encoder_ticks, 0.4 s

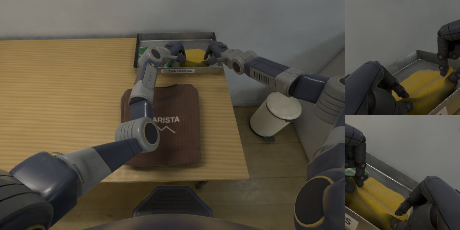R joints 33 72 -106 53 73 -4 26, 727 -159 865, 34 31 -89, 90 17 41, 2, tips 18 29 124, 18 48 125, 6 45 63, -11 43 56, -22 42 51. L joints -28 52 39 40 -160 35 143, 727 -53 867, 27 -44 -86, -88 24 -40, 0, tips 17 -35 125, 17 -53 126, 7 -45 63, -11 -43 56, -22 -42 51. Torso joints 584. Base. Head 0 60. Camera 102 -1 1428, 49 0 -87, 0 -100 0
2427,2870,842,2656,2879,1997,2343,2,18,29,124,18,48,125,6,45,63,-11,43,56,-22,42,51,1728,2635,2493,2500,230,2447,3675,0,17,-35,125,17,-53,126,7,-45,63,-11,-43,56,-22,-42,51,584,0,0,2048,2048,2733

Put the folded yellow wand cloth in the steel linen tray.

2424,2877,827,2655,2891,1999,2345,0,17,46,119,20,30,116,6,45,63,-11,44,55,-21,41,51,1730,2636,2489,2496,223,2450,3685,0,17,-55,118,19,-34,118,7,-44,63,-11,-44,55,-22,-42,51,585,0,0,2048,2047,2733
